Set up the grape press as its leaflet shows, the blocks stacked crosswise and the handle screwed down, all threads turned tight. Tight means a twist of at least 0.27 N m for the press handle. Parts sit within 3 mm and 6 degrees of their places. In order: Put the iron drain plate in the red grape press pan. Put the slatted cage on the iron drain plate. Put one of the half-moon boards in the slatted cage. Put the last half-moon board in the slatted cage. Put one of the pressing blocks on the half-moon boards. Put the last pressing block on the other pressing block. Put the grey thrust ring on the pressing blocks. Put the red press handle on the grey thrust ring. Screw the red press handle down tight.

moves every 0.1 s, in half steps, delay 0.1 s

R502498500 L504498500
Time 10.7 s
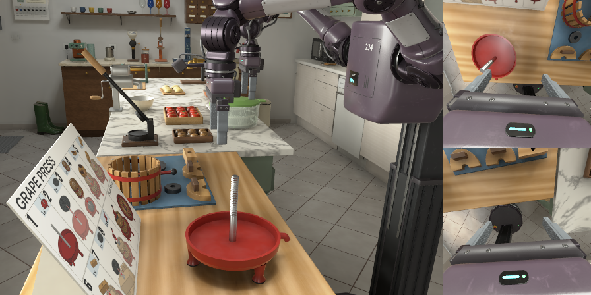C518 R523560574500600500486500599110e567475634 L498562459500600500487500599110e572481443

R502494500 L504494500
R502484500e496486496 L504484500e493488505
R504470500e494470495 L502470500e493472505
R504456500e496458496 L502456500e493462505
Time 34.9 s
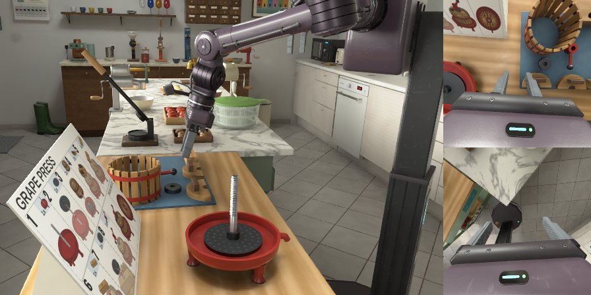C518 R577530663500600500557500582110e650445677 L472584498477597499498500600036e547492461

L425486595498554476500
L425490591494550477500
L432500584494544481500e401488649
L439514575493536485500e421500657
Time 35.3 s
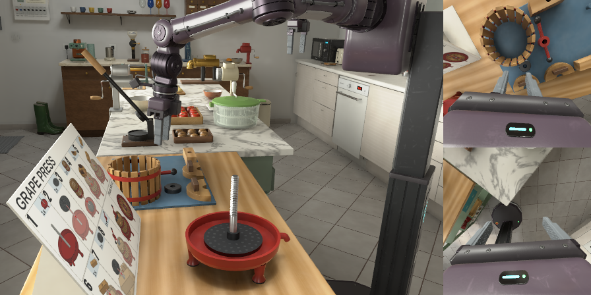C518 R577530663500600500557500582110e650445677 L455583518495600502536500593036e522488488

L454526556495524491500e449522634
L471530535496514496500e472536600
Re492498499 L489528513e486526561
L500516502
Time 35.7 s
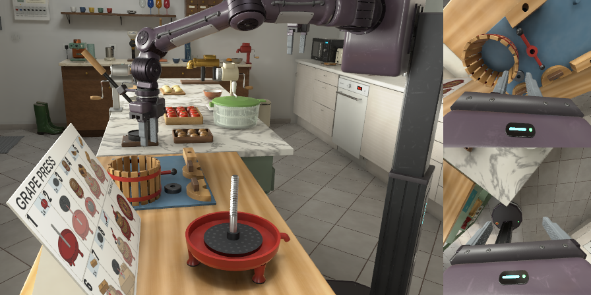C518 R577530663500600500557500582110e651446677 L447590527501600499548500588036e515493509

L504506498
hold
hold
hold
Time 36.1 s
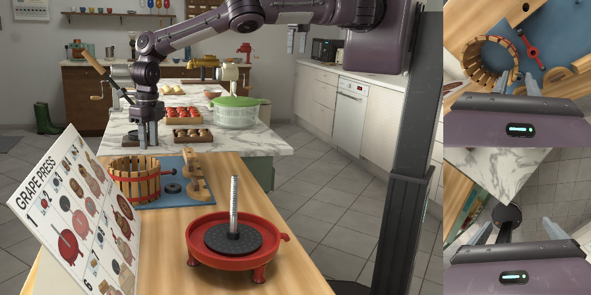C518 R577530662500600500557500582110e650445677 L447591527501600500547500588036e515493510

L504498500
hold
L506516499
L508540499502502502500
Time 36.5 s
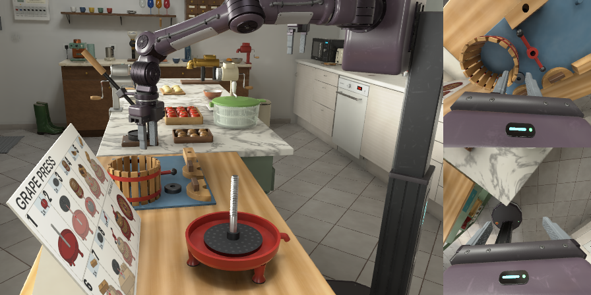C518 R577530663500600500557500582110e650445677 L447593527500600500547500588036e514494510

L508550501
L504546498
L504538500
L504530502
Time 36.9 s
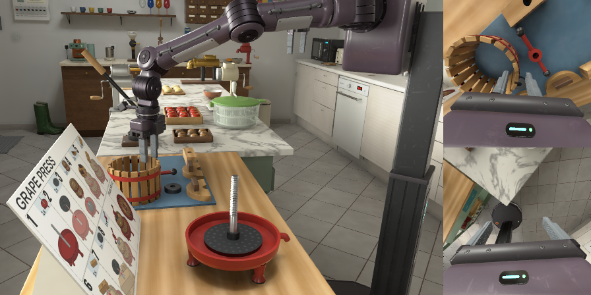C518 R577530663500600500557500582110e650445677 L447602526500600500548500588036e515499512

L506516501
hold
hold
L504496498500500500464
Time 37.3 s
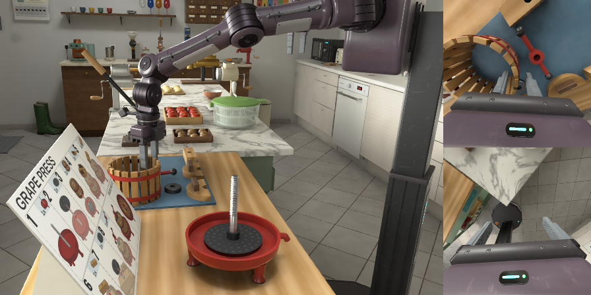C518 R577530663500600500557500582110e650445677 L447606527500600500548500588036e515502514

hold
hold
hold
hold
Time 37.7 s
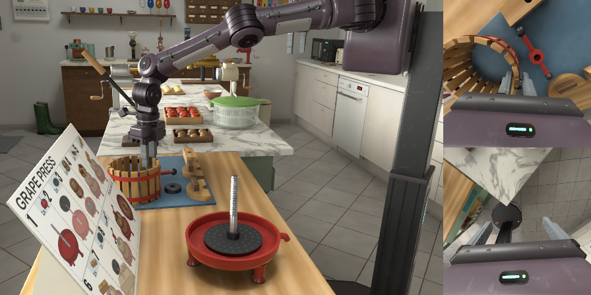C518 R577530663500600500557500582110e650445677 L447606527500600500548500588010e515503515

hold
hold
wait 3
L508496503
hold
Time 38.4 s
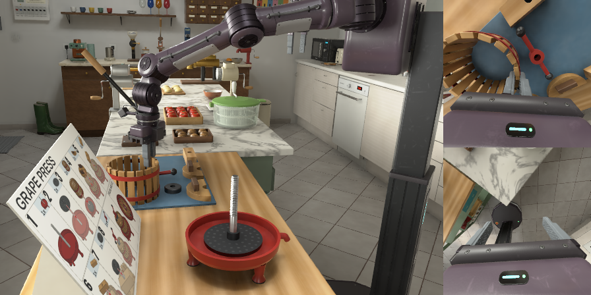C518 R577530663500600500557500582110e650445677 L447606527500600500548500588009e515502515

hold
hold
L506470499
L510444497
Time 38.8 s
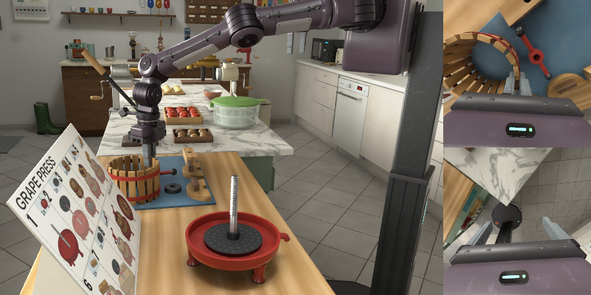C518 R577530663500600500557500582110e650445677 L447606527500600500548500588009e515501513

L523436488
L544444478
L574456461
L599464447
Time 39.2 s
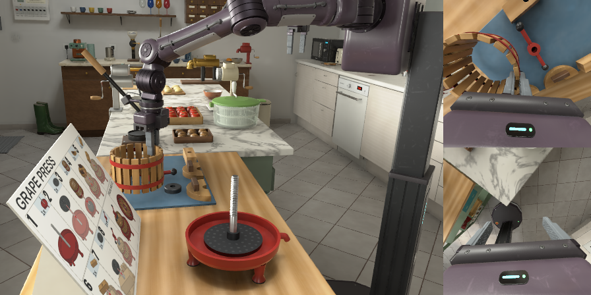C518 R577530663500600500557500582110e650445677 L453594523500600501548500588009e519492494

L610472440
L612474440
L610470438498498498500
L602462437
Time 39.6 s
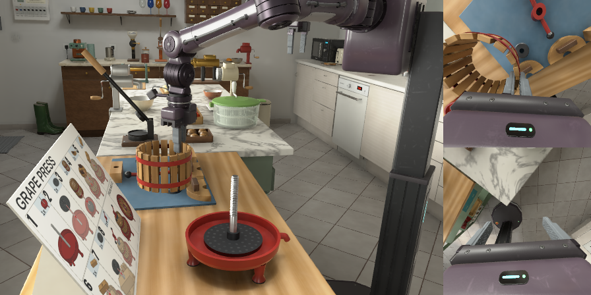C518 R577530662500600500557500582110e650445677 L477588510499600501548500588009e537491469

L595448435
L585438434500500500500
L564436442e574498457
Re496498500 L543440452e548476476
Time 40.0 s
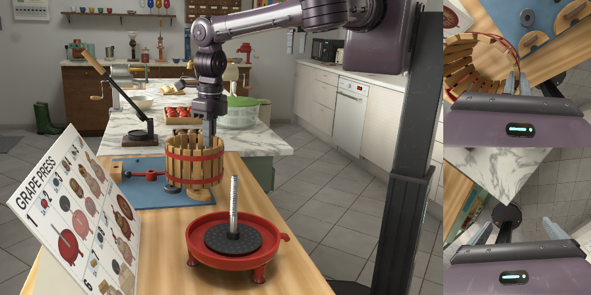C518 R577530663500600500557500582110e650445677 L494578498500600501547500588009e554492457

Re498498500 L532440459e538456486
L533432449e548438486
L539418431498498500500e561428488
L542416416e571418495
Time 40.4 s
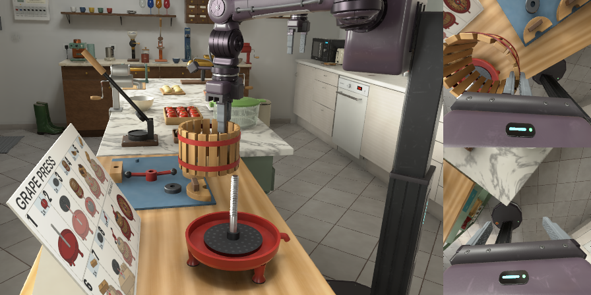C518 R577530663500600500557500582110e650445677 L503563485500600501547499588009e570479452

L543424406e570408507
L540438397e560402520
L535454391e543400534
L527482404e525432529
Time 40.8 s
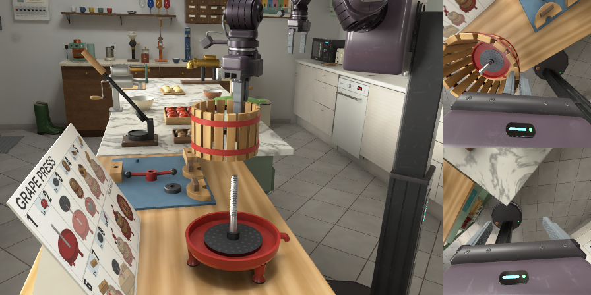C518 R578529662500600500557500582110e650445677 L512548464500600501547499589009e584458456

L521512428e511476511
L514546457
L508570481
L504582496
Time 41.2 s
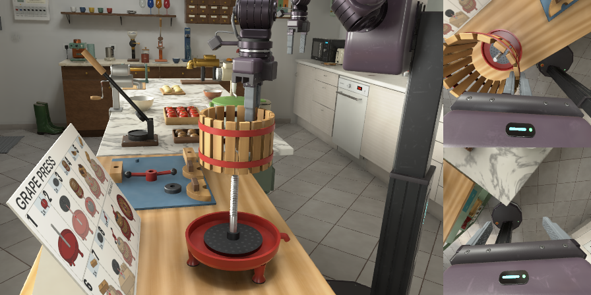C518 R577530663500600500557500582110e650445677 L516554450501600501547499589009e584457456

L504582500
L504582502
L504582502
L504572502
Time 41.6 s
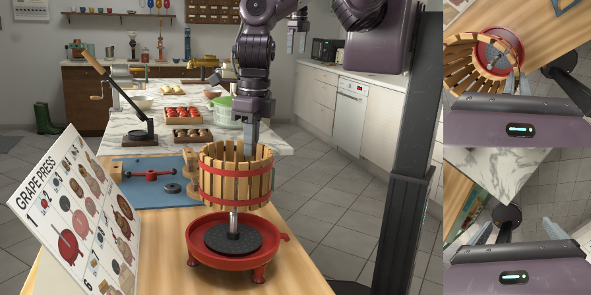C518 R577530663500600500557500582110e650445677 L516574450501600501546499589009e578464454

L504556500
L504536500
L504518500
L502506500
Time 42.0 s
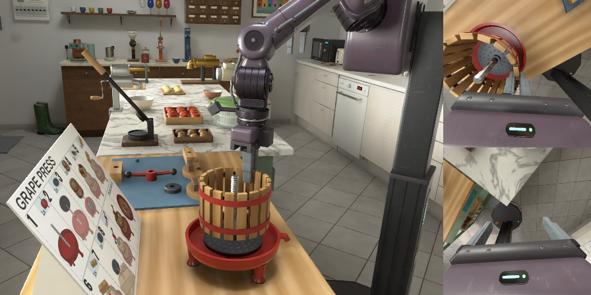C518 R577530662500600500557500582110e650445677 L516585450501600501546499589009e574468453

hold
hold
hold
L504496500498500502500
L504500500
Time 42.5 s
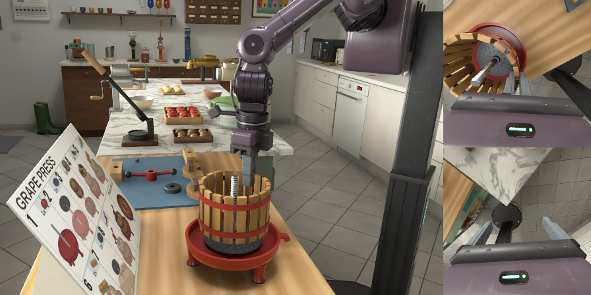C518 R577530663500600500557500582110e650445677 L516586450500600501546499589009e574468453

L504514500498500502500
L504524500
L502522500498500502500
L502518500
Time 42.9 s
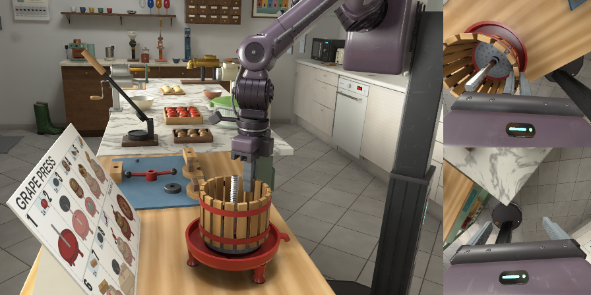C518 R577530663500600500557500582110e650445677 L516591450500600500546500589009e571470453

L504514500
L504512500
L502510500498502502500
L504508500
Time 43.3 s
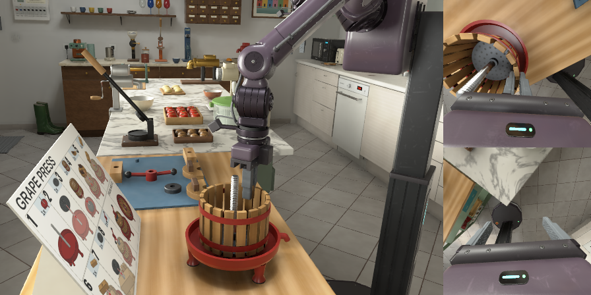C518 R577530663500600500557500582110e650445677 L516595450500600500547500588009e570471453

hold
hold
L502500500500500500521
hold
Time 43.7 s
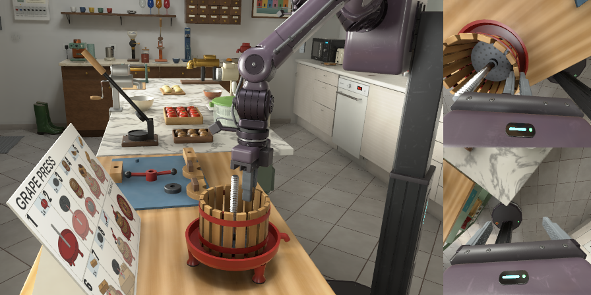C518 R577530663500600500557500582110e650445677 L516595450500600500547500588009e569472453

hold
hold
hold
L504498500
hold
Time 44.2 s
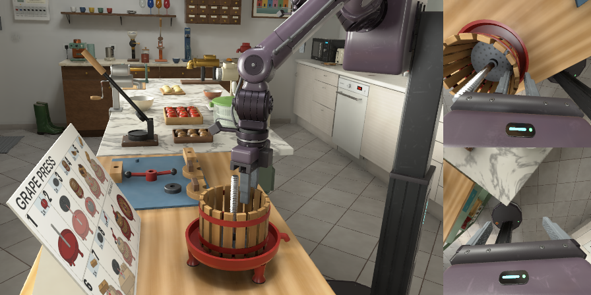C518 R577530663500600500557500582110e650445677 L516596450499600500547501588030e569472453

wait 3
L502498500
L500500500
hold
hold
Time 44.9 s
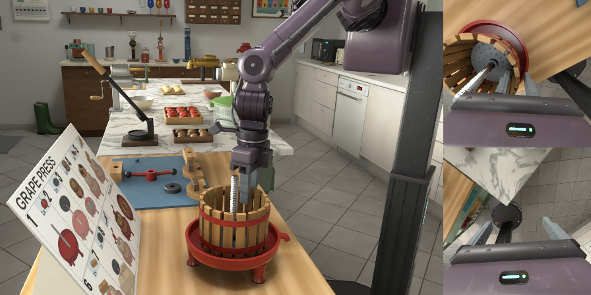C518 R577530663500600500557500582110e650445677 L516596450499600500547501588030e569472453

L502472500
L502444500
L504430502500498500500e536478497
L501430510500496500504
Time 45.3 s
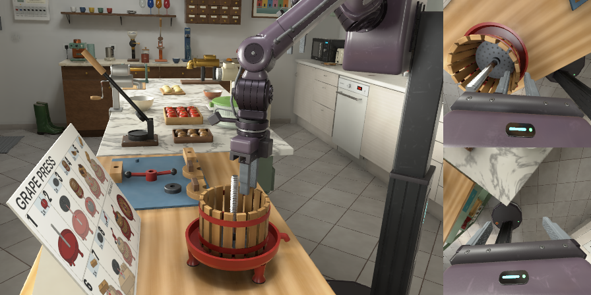C518 R577530663500600500557500582110e650445677 L516586450499600499547501588030e574468453

L487440535500492500500
L474456562500486498520
L459484589500478498500
L452508604498472498534
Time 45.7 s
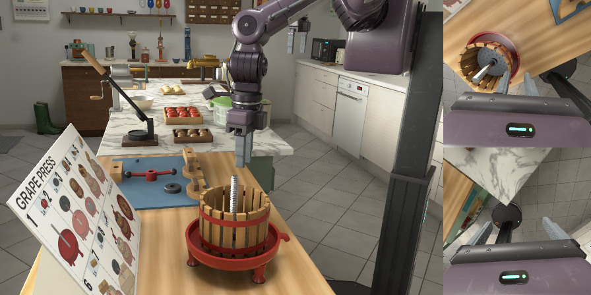C518 R578530663500600500557500582110e650445677 L511577459500600499539501592031e575467453

L449522612498468496500
L451524612500466496527
L453524610500466498500
L453526610500464498500
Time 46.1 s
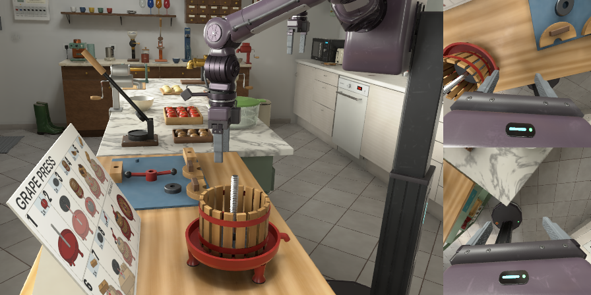C518 R577530663500600500557500582110e650445677 L498583486503600499512501599078e555480457

L453528612500464498500
L454530608500468498500
L459540597500472498500
L466552581500478500500
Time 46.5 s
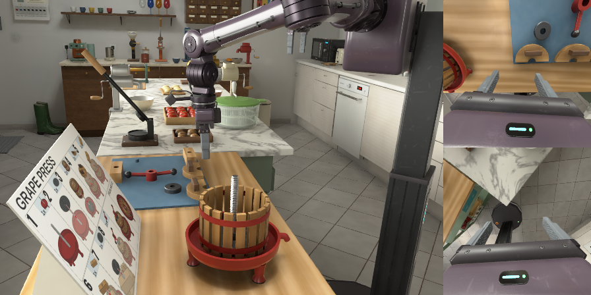C518 R577530663500600500557500582110e650445677 L487590510505600500487500599078e538494468

L479552554500486500500
L491546527500492500500
L499530508502496502500
L504516500
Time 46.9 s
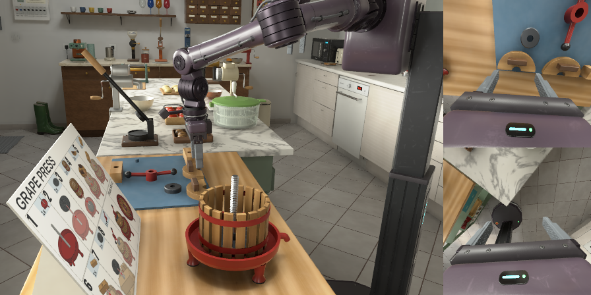C518 R577530663500600500557500582110e650445677 L484601517506600501480500598078e533501475

hold
L502500502
hold
hold
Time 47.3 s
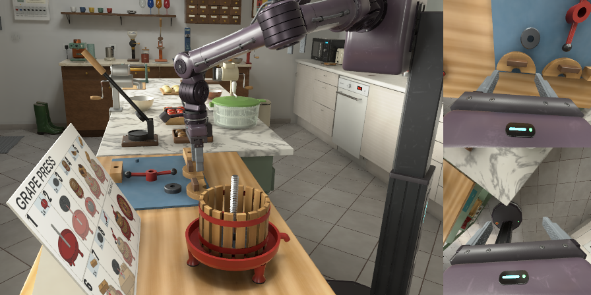C518 R577530663500600500557500582110e650445677 L484602518505600501480500598078e533501475

L502524498
L504548498
L504554498e488522521
L502548500e488518521
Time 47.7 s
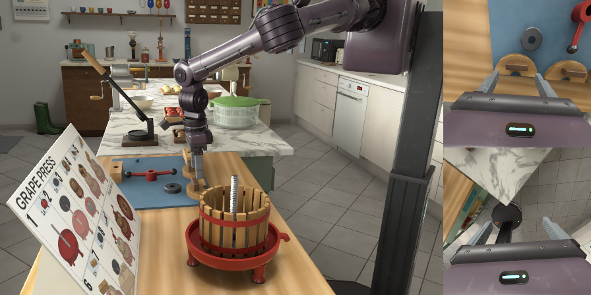C518 R577530663500600500557500582110e650445677 L484610517506600501480500598078e531504477

L502538502
L504528500
L504514498
hold
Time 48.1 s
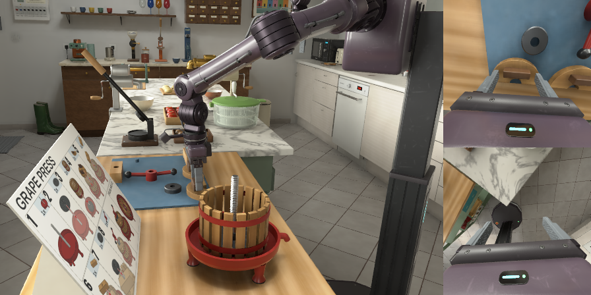C518 R577530663500600500557500582110e650445677 L484617517505600501480500598078e530507479

hold
L502496500498500500463
hold
hold
hold
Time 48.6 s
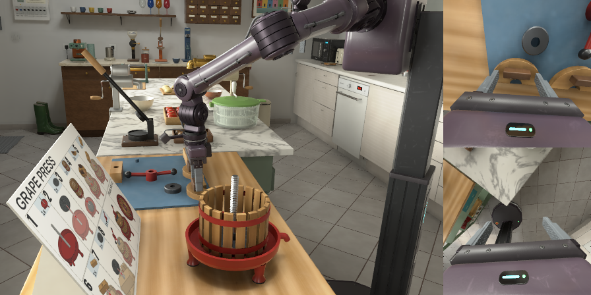C518 R577530663500600500557500582110e650445677 L483617517505600500480501598073e530507480

hold
L504498500
hold
hold
L502468500
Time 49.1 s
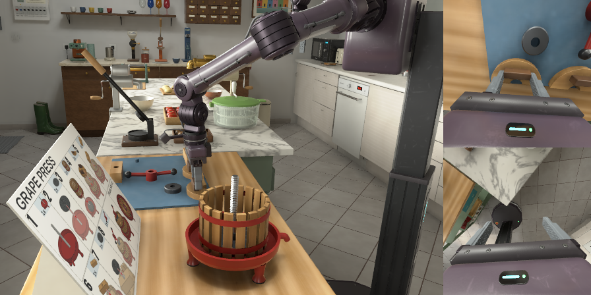C518 R577530663500600500557500582110e650445677 L483617517505600500480501598055e530507480

L504434496502504500500
L512410479502524500500
L524402458500548498500
L530414441498564496500
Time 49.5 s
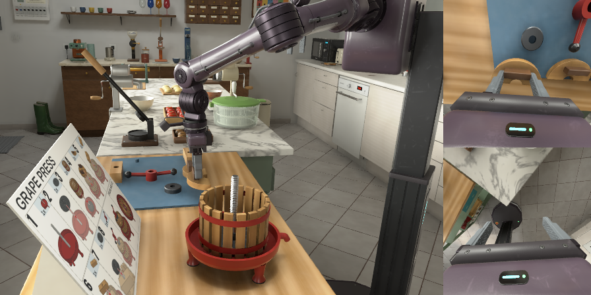C518 R577530663500600500557500582110e650445677 L485602514505600500493500600055e535498472

L533432431499574494500
L533448431499578494500
L531456431498578496500
L530460435498578496500
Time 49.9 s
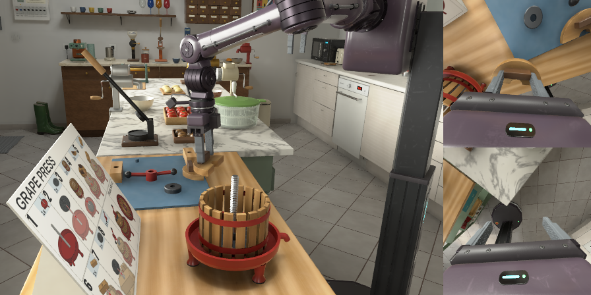C518 R577530662500600500557500582110e650445677 L492588499508600496547500588055e544489464

L530462437498578498500
L528464436496580498500
L528464438494578497500e542472478
L526466440496578498500e546474478
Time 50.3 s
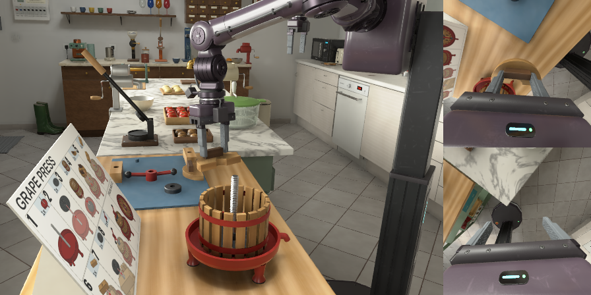C518 R577530663500600500557500582110e650445677 L497581485506599489589500546055e553481458

L526466440496578500500e550470481
L526466440496578500500
L526464440496578500500
L526464440496578502500
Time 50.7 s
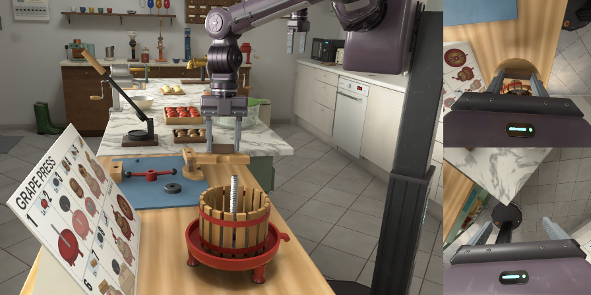C518 R577530663500600500557500582110e650445677 L503574472499599485599500488055e567473454

L526464440496578502500
L528462438496580502500
L528460436496580504500e578460503
L531460433498578504500
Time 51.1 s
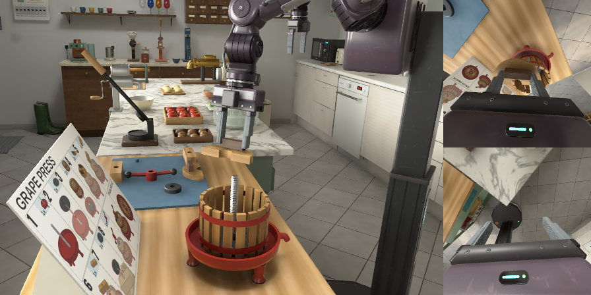C518 R577530663500600500557500582110e650445677 L508566458488598486575499434055e583462454

L533464427498576504500
L536474421498572504500
L533492425498564504500
L525528446500542502500
